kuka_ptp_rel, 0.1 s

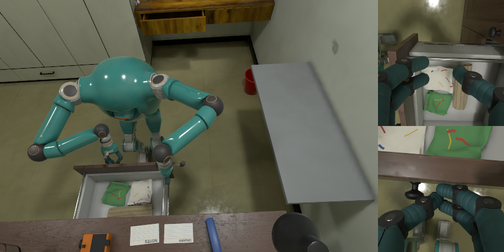R joints 98 50 -77 142 -128 98 16, 380 -70 729, 38 4 -93, 11 -99 0, 0, tips 0 -6 145, 12 3 145, -12 3 146. L joints 125 81 -82 105 -75 89 50, 516 248 876, 1 -1 -100, 100 -3 1, 28, tips 0 23 145, 12 -22 146, -12 -22 147. Torso joints 322. Base. Camera 858 372 1840, -53 -1 -85, 5 100 -5

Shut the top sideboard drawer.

R: PTP_REL {A1 -0.01, A2 0.19, A3 -0.26, A4 -0.38, A5 -0.93, A6 -0.34, A7 -0.58}
L: PTP_REL {A1 -0.02, A2 -0.03, A3 -0.01, A4 -0.07, A5 0.00, A6 -0.01, A7 -0.05}
L: GRIP(28.0)
